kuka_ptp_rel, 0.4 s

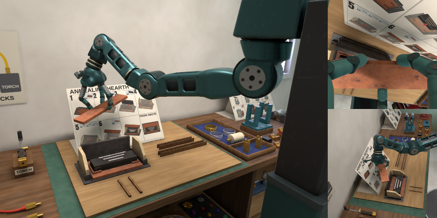R joints -25 72 53 25 -107 127, 614 263 1036, 5 -20 -98, -5 -98 19, 63, tips 0 -37 151, 30 17 151, -43 25 153. Torso joints 592. Base. Camera -322 524 1320, 82 -49 -30, -51 -86 3

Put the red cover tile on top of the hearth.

PTP_REL {A1 1.66, A2 -19.17, A3 24.85, A4 0.85, A5 5.70, A6 20.06}
GRIP(48.6)
